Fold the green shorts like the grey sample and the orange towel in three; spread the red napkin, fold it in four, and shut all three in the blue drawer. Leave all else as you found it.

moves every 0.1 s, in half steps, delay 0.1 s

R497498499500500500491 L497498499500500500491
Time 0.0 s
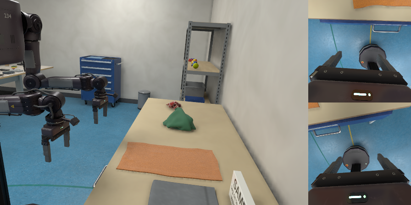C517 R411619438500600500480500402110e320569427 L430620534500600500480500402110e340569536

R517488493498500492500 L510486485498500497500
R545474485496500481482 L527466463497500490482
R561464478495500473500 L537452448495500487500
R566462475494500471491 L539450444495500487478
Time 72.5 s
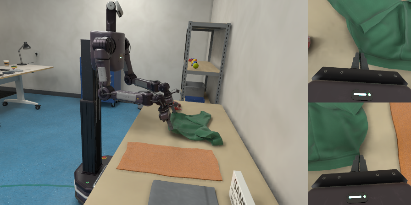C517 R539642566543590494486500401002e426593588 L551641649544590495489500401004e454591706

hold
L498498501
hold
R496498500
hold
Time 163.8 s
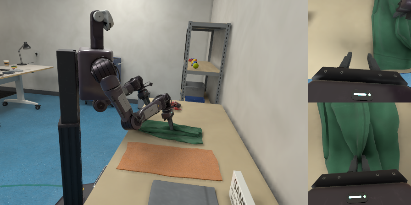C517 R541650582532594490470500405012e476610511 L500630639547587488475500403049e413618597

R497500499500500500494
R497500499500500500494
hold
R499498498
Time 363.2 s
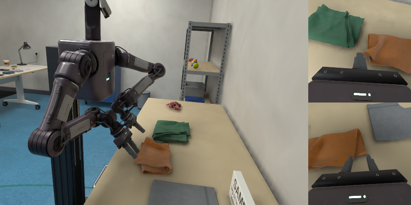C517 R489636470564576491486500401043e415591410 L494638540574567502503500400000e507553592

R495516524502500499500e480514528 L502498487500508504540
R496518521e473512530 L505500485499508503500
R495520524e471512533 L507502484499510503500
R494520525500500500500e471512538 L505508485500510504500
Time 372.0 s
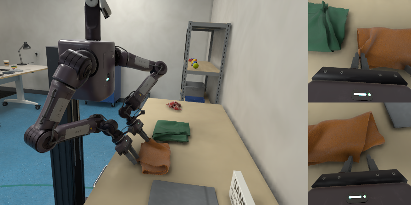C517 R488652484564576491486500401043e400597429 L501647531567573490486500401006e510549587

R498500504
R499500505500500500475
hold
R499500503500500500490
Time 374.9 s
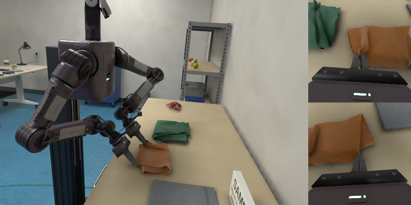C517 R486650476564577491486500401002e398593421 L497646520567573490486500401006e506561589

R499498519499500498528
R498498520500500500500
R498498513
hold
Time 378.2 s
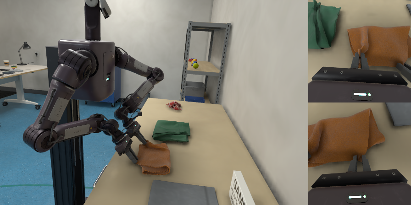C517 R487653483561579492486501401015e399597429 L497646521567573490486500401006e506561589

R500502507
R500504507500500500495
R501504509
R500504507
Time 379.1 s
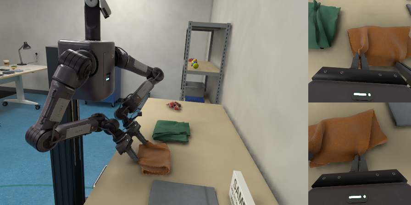C517 R488653485561579491486500401005e400598432 L497646521567573490486500401006e506561589

R517460490500490500500 L505472492500496500500
R518462487500490500500 L507472491501496497500
R519464489500490500500 L509474492501496497500
R522466490500492500500 L511476491500496500500
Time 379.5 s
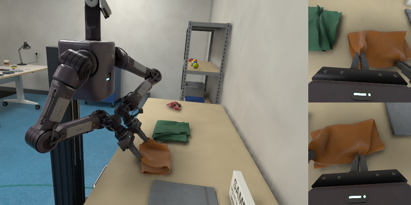C517 R491645483561579495493500400004e401598428 L499641519568573492489500401006e502564594

R523470491500492500500 L514476492500496500500
R525472495500490500500 L513478495500494500500
R526474494499490503500 L515478494499496503500
R531476493499492503500 L515480494499496505500
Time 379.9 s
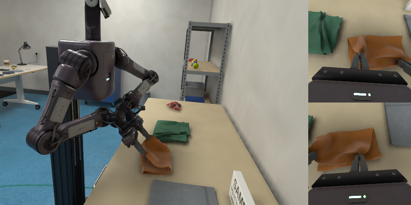C517 R497639481561579499499500400004e404597425 L502636517568573495492501400006e497568599

R534478494500492504500 L519482493499496505500
R536478495500492504500 L522482494500496504500
R538478494500492504500 L526482494500496504500
R542478492500492504500 L528482493500494504500
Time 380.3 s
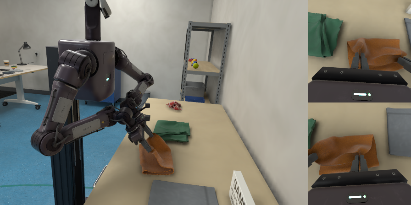C517 R505634480558581503505500400004e408598425 L507632516564576497495500400006e489574604

R542480492499492503500 L529482494500494504500
R542484492499492503500 L529484494500496504500
R543486491500492504500 L533486492499496505500
R543486491500492504500 L533488492499496505500
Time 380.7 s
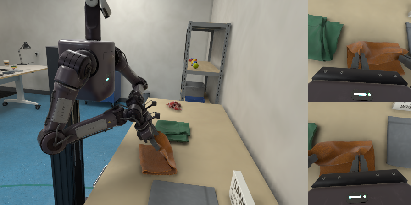C517 R515630478555583506511500401004e408602435 L514628514561579499498500400006e479582605

R543488494499492505500 L533490492501496506500
R543490494499492505500 L534490491501494506500
R542492492499496505500 L534492491500496507500
R539494491500498507500 L534492494500498507500
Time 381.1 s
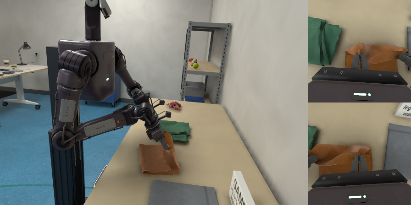C517 R525628476551586509517500402004e414605449 L522626513556583501502500400006e471591599

R538494494498498508500 L535494496501498509500
R539494496499498510500 L537494497501496509500
R541494495497498511500 L537494497499496510500
R540494497497498511500 L540494497499498510500
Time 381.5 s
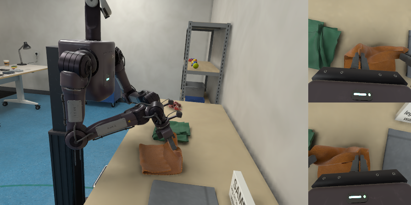C517 R534627474545589508519500402004e426607454 L530625512550586502504500400006e465598590

R539496500498498508500 L540496497501498509500
R539496500498498508500 L543496498501498509500
R541498499499498510500 L544496500499498510500
R538498498498498508500 L541498499498496508500
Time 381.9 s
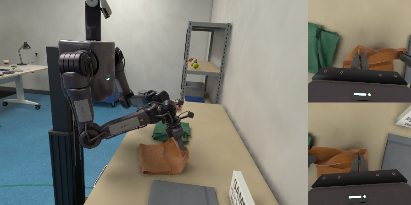C517 R543626474537593507520500402004e439605456 L540624511543590502505500400006e463602578

R522498501499498505500 L525498499500498504500
hold
hold
hold
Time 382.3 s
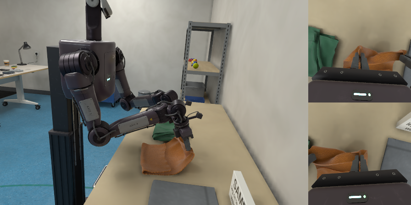C517 R549626474533594507521500402004e447603458 L546624511539592503506500400006e465602572

hold
hold
R502500499
L499498498
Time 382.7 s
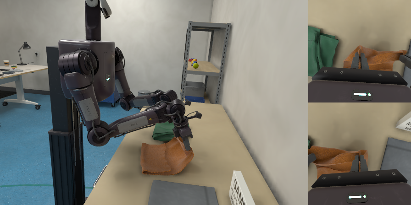C517 R549626474533594507521500402004e446603458 L546624511539592503506500400006e465602572

hold
hold
hold
R480500498500500496500 L484500500500498496500
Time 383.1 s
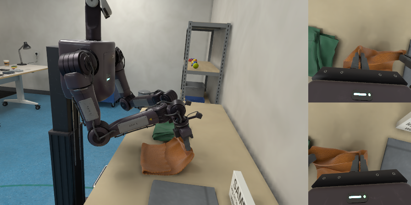C517 R549626474533594507521500402004e447603458 L546624511539592503506500400006e465602572

R463500496502500492500 L467502499499498491500
R457500498502500492500 L458504499501500490500
R459502497502500492500 L458504499501500490500
R461504497502498492500 L461506497501500490500
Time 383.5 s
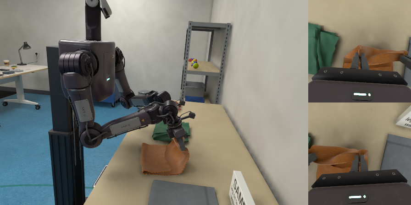C517 R542627473538592508521500402004e439605457 L539625510545589503506500400006e465601579

R461506497502498492500 L463508496499500491500
R462506495501500490500 L463508496499500491500
R460506496502500492500 L461508497501500490500
R461508497502500492500 L460510498501498490500
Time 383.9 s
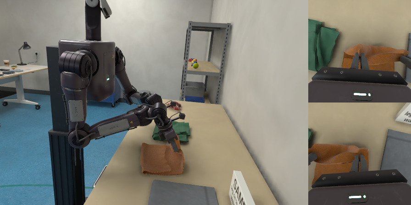C517 R534628472544589509521500402004e426606457 L531627510551586503506500400006e467598589

R461512497500500493500 L460512496499498491500
R461514497501500495500 L460514496500500493500
R461516497501500495500 L460516496500500493500
R461520497501500495500 L461518497501500490500
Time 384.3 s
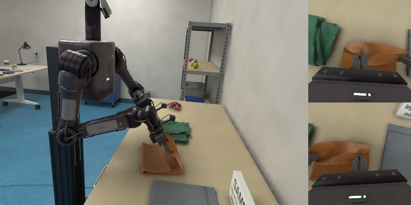C517 R525631472549587510521500402004e413605459 L522630509557582504507500400006e475591596

R461522497500500493500 L461520497501500490500
R462522499500500493500 L461520497499500491500
R462522499501498495500e447474545 L461520497500500493500
R461520497501500495500 L463520496501500495500
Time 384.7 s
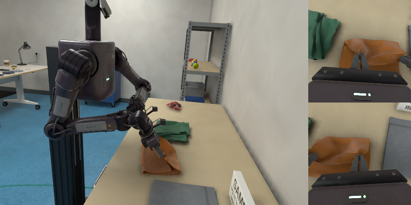C517 R517636471553584511521500402004e400602463 L514634509564577504506500400006e486582596

R462520499e457476518 L461520497501500495500
R463522496501500497500e460482498 L461520497501500495500
R463522496e462480499 L463522496500500496500
R463522496501498497500e464476510 L463524496500498496500
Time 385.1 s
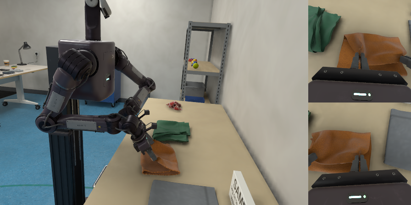C517 R509641471555583511520500402004e389596468 L506639508567574504506500400006e493578591

R464522498 L464522498500498496500
R462524499501500497500 L462522499501500495500
R465522500501500497500 L465520500
R478514499 L477512497501500497500
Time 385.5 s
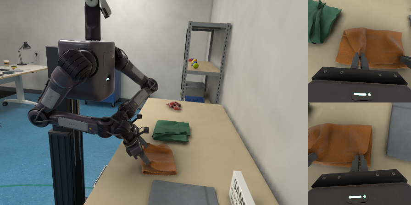C517 R501646470556582512521500402004e381590469 L498644507570571504506500400006e497577583

hold
hold
hold
L498500501
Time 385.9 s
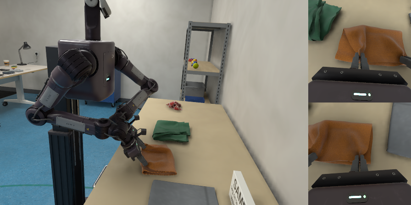C517 R500647470557582512521500402004e379589470 L497646507571571505506500400006e497578580

hold
R497498502
R497498502 L496498500
hold
hold
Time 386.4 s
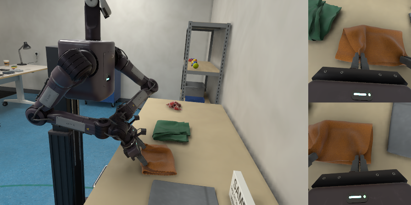C517 R499647470557582512521500402004e379589470 L497646507571571505506500400006e497578580

hold
L498488504498500501500
L497480506498500501514
R498498501 L496486514
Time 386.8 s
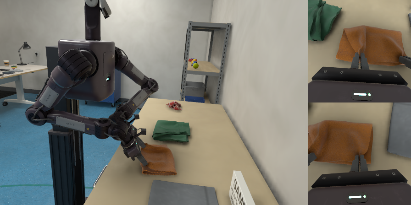C517 R499647470557582512521500402004e379589470 L496644508570571504506499400006e498577581

L497496518500500500533
L496498521
L497498523500500500540
L498500524500500500531
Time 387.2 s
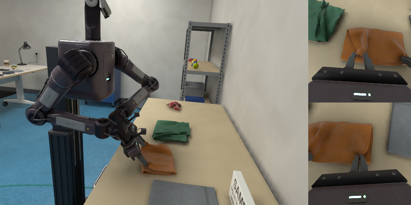C517 R499647470557582512521500402004e379589470 L496643512570571504506499400034e498575584

L497502523500500500536
L497502523
L496500521
L495500512
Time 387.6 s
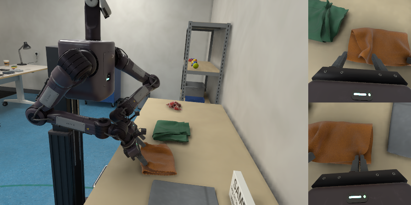C517 R499647470557582512521500402004e379589470 L496643517570571504506499400077e500572587

hold
L498500501
hold
L497498499502500499495e495506503
L487496501501500495500e499506491
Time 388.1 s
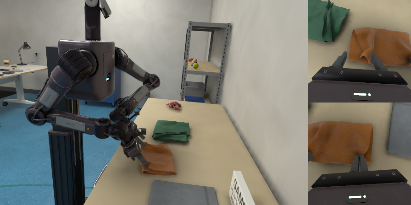C517 R499647470557582512521500402004e379589470 L495643518570571504506500400077e500571588

L473492502500500493489e508502474
L469492499500500493500
L473494497502500492493
L478496494501500490500
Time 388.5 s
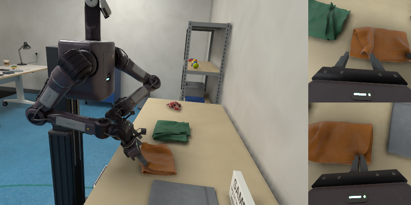C517 R499647470557582512521500402004e379589470 L490642518574568504506500400060e501572583

L483496491501500490488
L489502485501500490500
L491508480501500490487
L492512475501500490500
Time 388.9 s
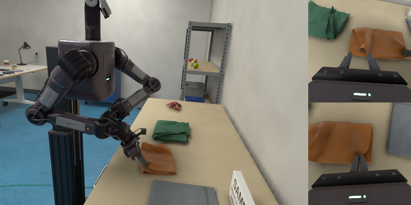C517 R499647470556582512521500402004e379589470 L488642515579562505506500400042e501574575

L491516473501500490487
L494516478501500490500
L498514485499500491500
L504512491499500494500
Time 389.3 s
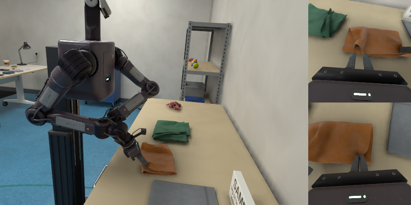C517 R499647470557582512521500402004e379589470 L486646510583555505506501400022e499578566

L510508497
L518506499
L523504500
L522502501
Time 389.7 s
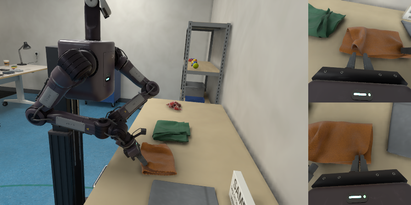C517 R499647470557582512521500402004e379589470 L490648509584554505506500400022e499578564

L519500501
L520498502
L518498503
L511498503
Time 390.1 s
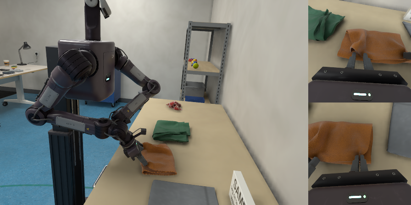C517 R499647470557582512521500402004e379589470 L495648509584554505506500400022e500576566

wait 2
L497500499
hold
L498498501498500501500
L498496501489500502500
